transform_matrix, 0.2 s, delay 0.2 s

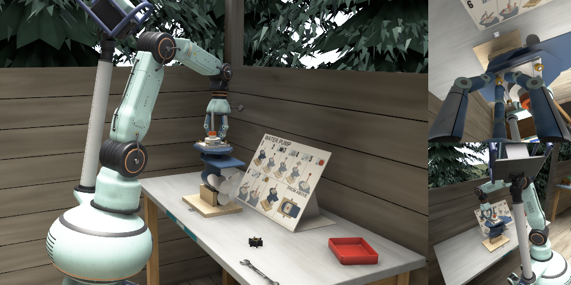R 383 130 995, -9 -8 -99, -78 -61 13, 19, tips 0 -18 147, 15 9 146, -15 8 147. Base. Camera -430 -1376 1313, 46 87 -20, 88 -47 0
matrix: 0.616 -0.782 -0.094 0.383 -0.788 -0.610 -0.084 0.130 0.009 0.126 -0.992 0.995; gripper: 0.019; thumb: 0.000 -0.018 0.147; index: 0.015 0.009 0.146; middle: -0.015 0.008 0.147
base: 0.000 0.000 0.000

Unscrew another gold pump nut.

matrix: 0.617 -0.781 -0.094 0.383 -0.787 -0.611 -0.085 0.130 0.009 0.126 -0.992 0.995; gripper: 0.010; thumb: 0.000 -0.014 0.147; index: 0.009 0.005 0.147; middle: -0.013 0.007 0.147
